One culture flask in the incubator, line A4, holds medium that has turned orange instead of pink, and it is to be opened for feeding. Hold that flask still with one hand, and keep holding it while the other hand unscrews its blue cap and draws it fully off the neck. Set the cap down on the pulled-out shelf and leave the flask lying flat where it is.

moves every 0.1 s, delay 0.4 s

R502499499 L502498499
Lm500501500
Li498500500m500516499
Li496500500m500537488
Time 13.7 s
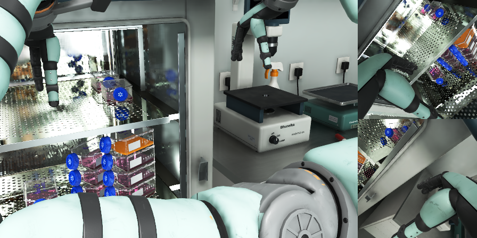C520 R534531417500600500456500590081t513490603i518589604m503590605e613492426 L454532370500600500544500410080t513510603i518411604m503410605e458542300

Li496500500m501548468
Li497500500m502538463
Lm502518471
hold
Lm500502494
Lm500500496
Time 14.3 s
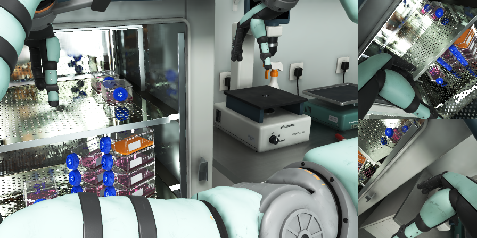C520 R534531417500600500456501590081t513490603i518589604m503590605e613492426 L454532370500600500544500410065t513510603i514411604m504453587e458542299

L502503502500500498500t500494501i499505501
L504511507501500493500t500489501i499511501
L505518511501500488500t500488501i500512501m500500499
L506524514501500484500t500487500i500513500
L506527515502500483500t500489500i500510500
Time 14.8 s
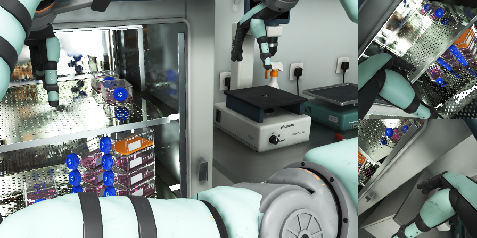C520 R534531417500600500456501590081t513490603i518589604m503590605e613492426 L454532370500600500544500410060t513511603i513411604m505464565e458542300

L506527516502500482500t500488500i500513500m500500499
L507527515502500482500t500497500i500502500m500501500
L507526514503499482500t500490499i501509499m500500499
L505523513504499483500t500501500i500498500m500500501
L504521512505499484500
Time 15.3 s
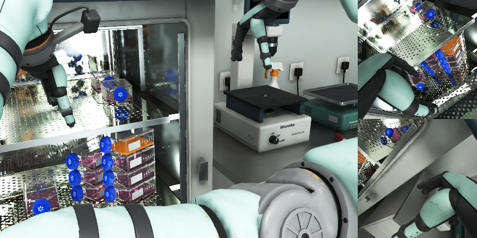C520 R534531417500600500456501590081t513490603i518589604m503590605e613492426 L456543377523597502543491410036t513495604i513428605m505463563e457546298

L504518511506498484500
L503516509507498484500
L502514508508498485500
L501512507509497485500
L501510505510496486500m500500499
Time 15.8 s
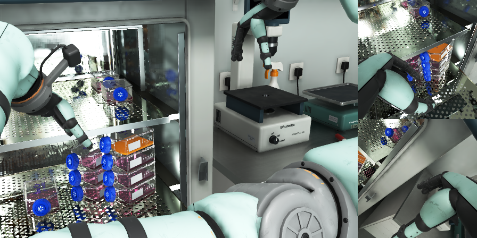C520 R534531417500600500456501590081t513490603i518589604m503590605e613492426 L460558386556582508539482410028t513489604i513433605m505463563e457552297

L501508504511496486500
L500507504511496486500
L500506504511496486500
L501506504511496487500
L501506504511496487500
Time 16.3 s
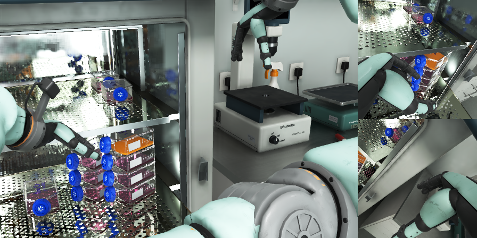C520 R534531417500600500456501590081t513490603i518589604m503590605e613492426 L460565390576560524539486409029t513490605i513432605m505463563e458563294

L500507504511496486500e509539505
L500507504511496486500e511542508
L501507505511496486500
L501507505511496486500
L501505504509496488500
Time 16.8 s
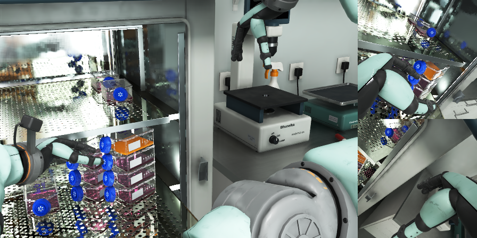C520 R534531417500600500456501590081t513490603i518589604m503590605e613492426 L460569393586535538543494410029t513490605i513432605m505463562e461579292

L501503502507497491500
L501502501505498495500
hold
L502498500500500500500
hold
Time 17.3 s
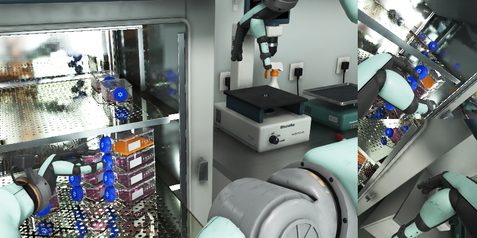C520 R534531417500600500456501590081t513490603i518589604m503590605e613492426 L460572396587501549549500413029t513490605i513432605m505463562e468599296

hold
hold
hold
L502497498
hold
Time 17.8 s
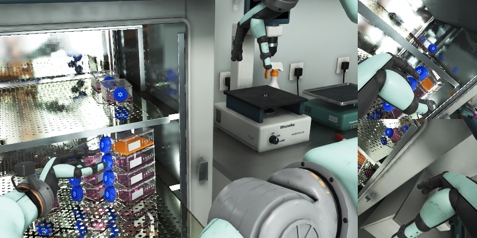C520 R534531417500600500456501590081t513490603i518589604m503590605e613492426 L460573397587497550550501413029t513490605i513432605m505463562e470602297

hold
hold
L502498500
R500501499499498500500
R497505496498495500500e496502502
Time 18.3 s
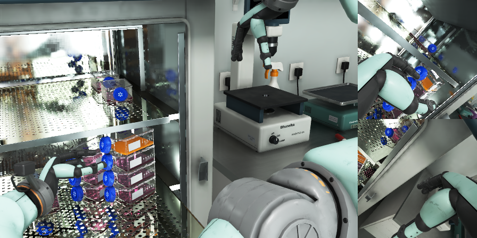C520 R534531417500600500456501590081t513490603i518589604m503590605e613492426 L460572396587497550550501413029t513490605i513432605m505463562e470602296

R493510493497492499500e495503502
R490515490495489499500e493505504
R487519487493486499500e492507506
R485523482490483500500e490508507
R483526476487481502500e489510509
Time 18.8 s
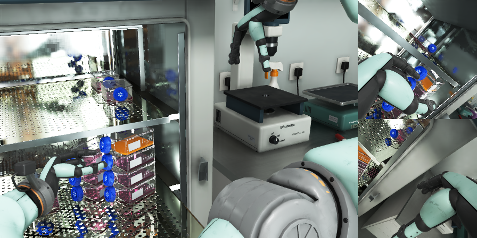C520 R533532416501600498453502588081t513490603i518589604m503590605e613492427 L460572396587497550550501413029t513490605i513432605m505463562e470602296

R483528470484480503500e488512510
R483528464481479505500e486514511
R483526459478479508500e485516512
R483522455475481510500e484518512
R484517453471484512500e485520513
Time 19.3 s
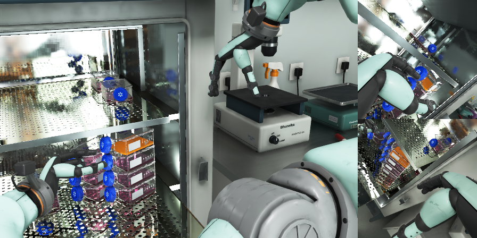C520 R524545405504598481428516567081t513490603i518589604m503590605e608496430 L460572396587497550550501413029t513490605i513432605m505463562e470602296

R484509454469488514500e484522513
R484501458467493516500e484524513
R483496465466498518500e484526513
R482491475467503518500e485527512
R481488486468509518500
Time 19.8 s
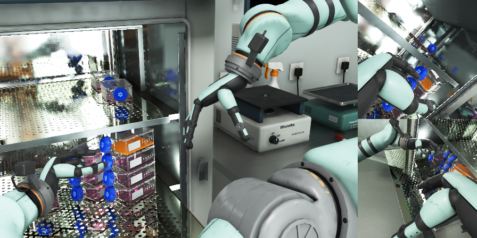C520 R513557381502580441407523528081t513490603i518589604m503590605e600504435 L460572396587497550550501413029t513490605i513432605m505463562e470602296

R480490497471515517500e485528509
R480494508474519515500e485529508
R482499518477523513500e485530506
R486505525481526510500e488529506
R490512530485528507500
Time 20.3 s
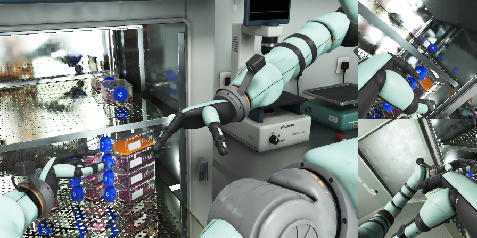C520 R502553366480531407403505523081t513490603i518589604m503590605e592517441 L460572396587497550550501413029t513490605i513432605m505463562e470602296

R494516532490528505500
R498521531494527502500
R503523528497526500500e491524501
R507523525500524499500e492521500
R508522521502521497500e492519498
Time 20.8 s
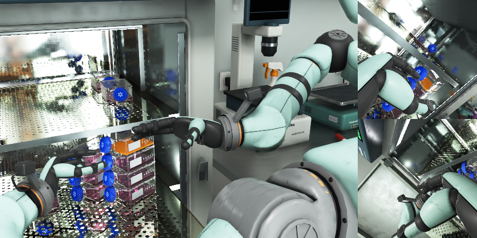C520 R492555379437492423422502563081t513490603i518589604m503590605e585532445 L460572396587497550550501413029t513490605i513432605m505463562e470602296

R509520517503518496500e494517499
R510516514504514497500e495514498
R510513510504511497500e497512500
R508509507503509497500e497510499
R506506504502506498500e498506500
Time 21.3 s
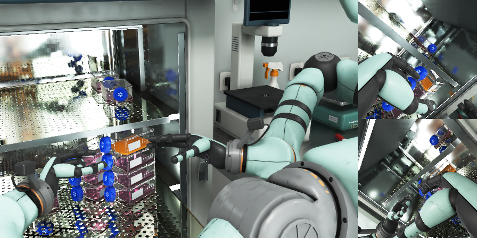C520 R493567394410493456456504590081t513490603i518589604m503590605e581544445 L460572396587497550550501413029t513490605i513432605m505463562e470602296

R504502502502503499500
hold
hold
hold
R502499499
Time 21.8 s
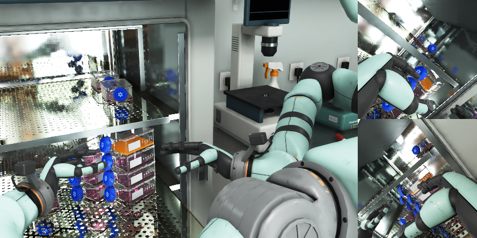C520 R496574399404499471471501596081t513490603i518589604m503590605e580549445 L460572396587497550550501413029t513490605i513432605m505463562e470602296

hold
Rt500499500i500502500
Rt500493497i500508496m500504498
Rt499487493i500515491m500512493
Rt500482488i500518487m500516489
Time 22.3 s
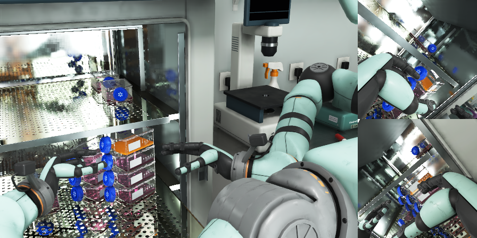C520 R496574399404500472472500596081t513490603i518589604m503590605e580550445 L460572396587497550550501413029t513490605i513432605m505463562e470602296

Rt499485488i500516488m500516488
Ri500512489m500512491
Ri500505495
Rt501498498m500503498
hold
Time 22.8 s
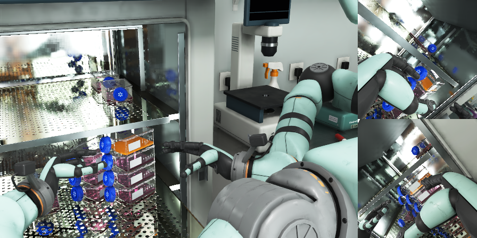C520 R496574399404500472472500596081t512475595i518603597m503602598e580550445 L460572396587497550550501413029t513490605i513432605m505463562e470602296

Le498494497
Le495485492
Le493479489
Le495484492
hold
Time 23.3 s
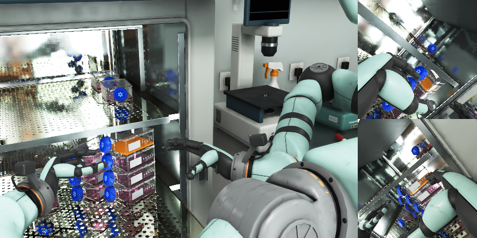C520 R496574399404500472472500596081t513469589i518610590m503611591e580550445 L460572396587497550550501413029t513490605i513432605m505463562e470602296

hold
hold
hold
Re500506500
Re503515504
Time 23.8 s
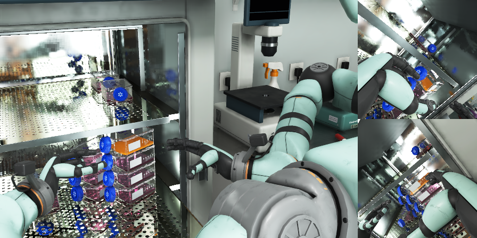C520 R496574399404500472472500596081t513469589i518610590m503611591e580550445 L460572396587497550550501413029t513490605i513432605m505463562e468595292

Rt500501501i500499501m500499501e505522505
R499498503500503500500t500502502m500499500 L501499502501500500500
R495498507500507501500t500509506i500493504m500496502 L500499506502501501500e498508510
R492499510500510500500t500502503i500497503m500497503 L498500510503501501500e498515518
R489499514500513500500t500507505i500494504m500497502 L496501513504501501500e499519523
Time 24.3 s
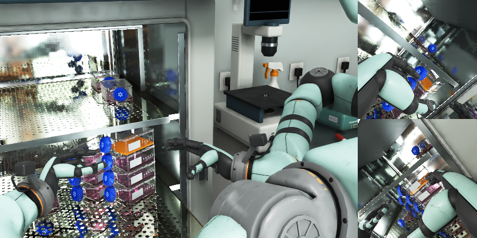C520 R496574399404500472472500596081t513469589i518610590m503611591e581553446 L460572396587497550550501413029t513490605i513432605m505463562e468595292

R488499516500514500500t500496497i500502499m500501500e489510489 L496501514504501502500e500520526
R488499516500514500500t500502501i500497502m500498501e488510488 L497501514504501502500e501520527
R488498515500515501500t500513507i500490505m500493503e488512487 L498501514504501501500e502518527
R487498515500515501500t500499500i500501500m501500500 L498501514504501501500e501514525
R486498515500514500500m500501500 L498501514504501501500
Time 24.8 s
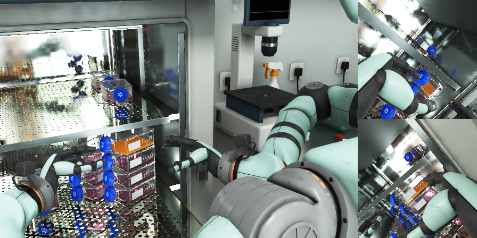C520 R492574404401500486486500599081t513474594i518606593m503607594e579561444 L458573401587496549549505413029t513490605i513432605m505463562e467601299

R484499515500513500500i500507496e485503483 L499500513504501501500
R481499514500513500500e483492480 L504498512
R480498513500512500500e481487477 L509496510501500501500
R483497511500510501500 L510495508
R487498508500507501500 L509496506
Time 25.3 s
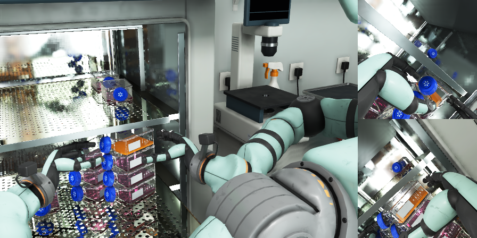C520 R483574415401500516516500599081t513475594i518605594m504606594e572567437 L456575409589494546546514412029t513490605i513432605m505463562e467609313

R493498505500504500500e494504490 L506497503
hold
hold
hold
L502498499
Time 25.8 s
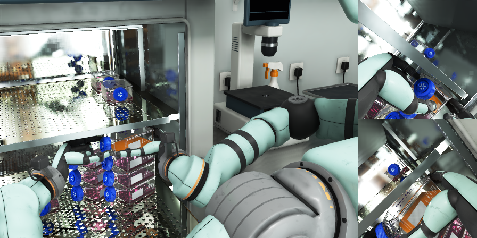C520 R473574422406500534534500594081t513472593i518606593m503607594e564563427 L459574414589494545546516412029t513490605i513432605m505463562e467610317

R502498499
R503497499
R503497499
hold
hold
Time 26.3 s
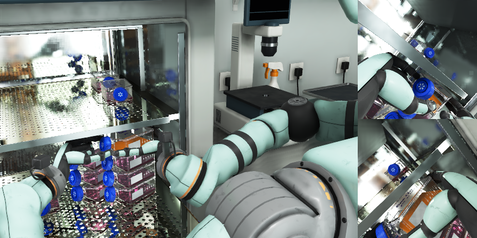C520 R473574423406500535535500594081t513472593i518606593m503607594e564565426 L459574414589494545546516412029t513490605i513432605m505463562e467610317

L501498500t500494500i500506500
L501497501t500489500i500511500
Lt500488500i500512500
Lt500498500i500502500
Lt500494499i501506499m500500499
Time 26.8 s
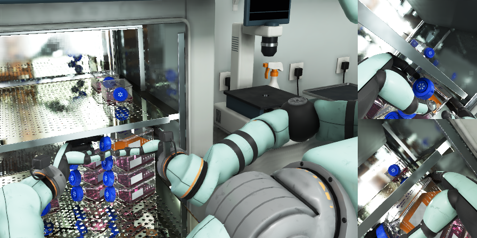C520 R473574422406500535535500594081t513472593i518606593m503607594e564565426 L459574414589494545546516412029t513490605i513432605m505463562e467610317

Lt501488497i502512497m500500497
Rt500503502i500497502m500497502 Lt501484496i502516496
R501498499t500507505i500491506m500492506 Lm500500497
Rt500512507i500488508m500488508e497494497 Lt501484496i502517495m500500497
R501498500t500510506i500488508m500488508
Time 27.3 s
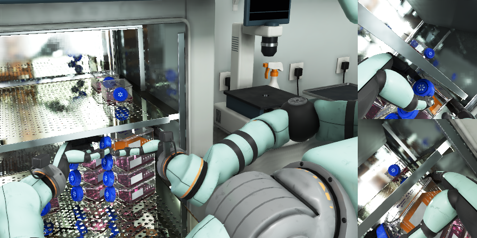C520 R473574422406500535535500594081t513472593i518606593m503607594e564565426 L459573415589494545546516412018t513483605i513439606m505463562e467610318

Rt500507504i500500501m500491505 Lm500500497
Rt500504502i500505496m500502498
Rt500503502i500505496
Rt500505503 Lm500500498
Rt500506503
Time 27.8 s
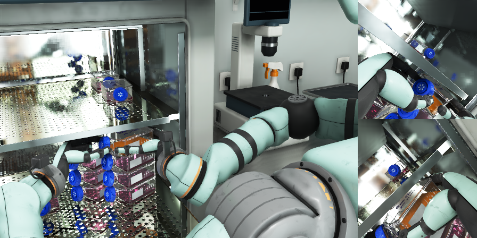C520 R473574423406500535535500594081t513482599i518597600m503598601e563563426 L459573415589494545546516412016t513481604i513440605m505463557e467610317

Rt500509503
Rt500512502 Li502516496m500499498
Rt500510501
Rt500506500
Rt500493498
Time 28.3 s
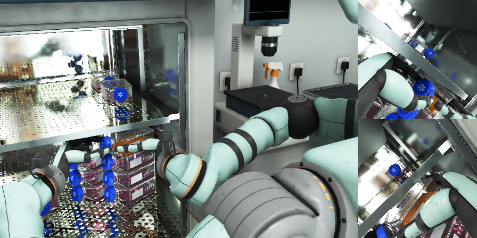C520 R473574423406500535535500594081t513490603i518602596m503600599e563563426 L459573415589494545546516412017t513482604i513441605m505463554e467610317

Rt500499500i500494503m500496501
Rt500510501i500489504m500494501
Rt500506501i500493503m500496501
Rt501500500i500499500m500499500
Rt500500501i500499501m500498501
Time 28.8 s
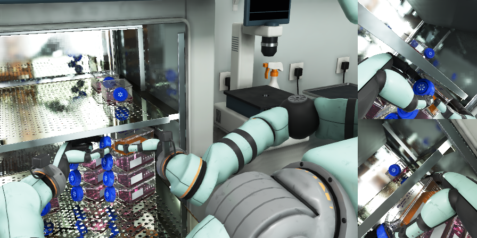C520 R473574423406500535535500594081t513497604i518602596m503600599e563563426 L459573415589494545546516412017t513481604i513441605m505462552e467610317

Rt500502501i500498501
Rt500504501
Rt500505501i500496502m500497501
Rt500505501
Rt500506501i500495502m500496501
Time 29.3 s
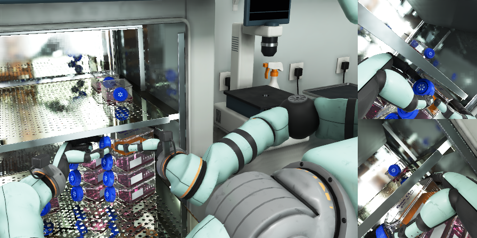C520 R473574423406500535535500594081t513496605i518598598m503598599e563563426 L459573415589494545546516412017t513482604i513441605m505462552e467610317

Rt500508501i500494502 Lt501482495i502518495
Rt500509501m500495501 Lt502473491i503526490
Rt500510501i500493502 Lt502471490i504528489
Rt500511501i500493503m500495502 Li505529489
Rt500512501i500492503m500494502 Lt502471489
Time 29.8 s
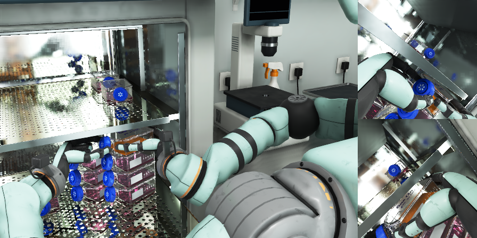C520 R473574423406500535535500594081t513498605i518597599m503598600e563563426 L459573415589494545546516412017t513482604i513441605m505462552e467610317

Rt500513501
Rt501519502i500485506m500488504
Rt501520502
Rt501521502i500484506
Rt501523501
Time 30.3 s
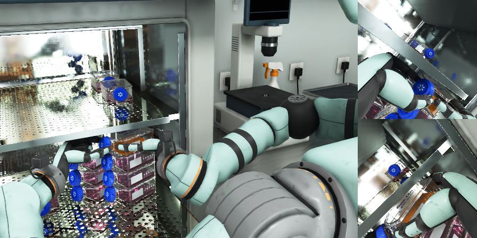C520 R473574423406500535535500594081t512499605i518597599m503598600e563563426 L459573415589494545546516412016t513481604i512441605m505462552e467610317

Rt501525501i499484504m500489502 L503499499498500499500
Rt501526501 L504500498496500499500
Rt501528501i499483505m500488503 L504500497492498498500
L504499498486496496500
L504499499483496495500
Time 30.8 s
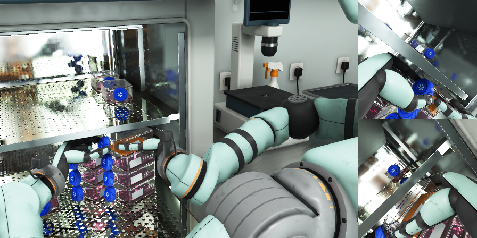C520 R473574423406500535535500594081t513498606i518595600m503596602e563563426 L459573415589494546546515412016t513480604i512441605m505462552e467610317

L503500499483496494500
L503501499483496494500
Rt501529500 L503501500483496494500
L503501500483497493500t509473490
L503501499483497492500
